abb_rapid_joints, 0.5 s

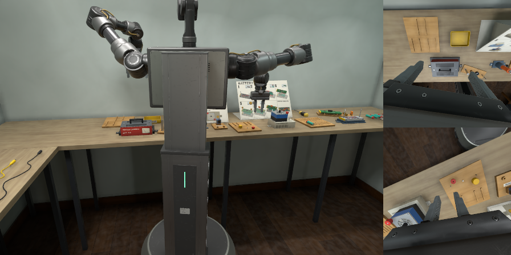R joints 107 61 -120 120 -73 0 141, 419 -413 937, 0 -1 -100, -9 100 -1, 32. L joints -35 136 41 114 -70 31 149, 455 378 1138, 0 0 -100, 0 -100 0, 110. Torso joints 758. Base. Camera -1122 -106 1356, 94 8 -34, 8 -100 0
T_ROB_R: MoveAbsJ [107.5,61.3,-120.4,119.8,-73.2,-0.3,141.1], vmax, fine, tool0;
T_ROB_R: g_MoveTo 31.9;
T_ROB_L: MoveAbsJ [-34.7,135.6,41.1,114.4,-70.3,30.9,148.9], vmax, fine, tool0;
T_ROB_L: g_MoveTo 110.0;
Set_torso [758.5];
Set_base [0.0,0.0,0.0];

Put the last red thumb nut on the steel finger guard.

T_ROB_R: MoveAbsJ [98.8,58.2,-120.7,119.6,-67.5,-6.9,142.5], vmax, fine, tool0;
T_ROB_L: MoveAbsJ [-34.7,135.6,41.0,114.4,-70.2,30.9,148.9], vmax, fine, tool0;
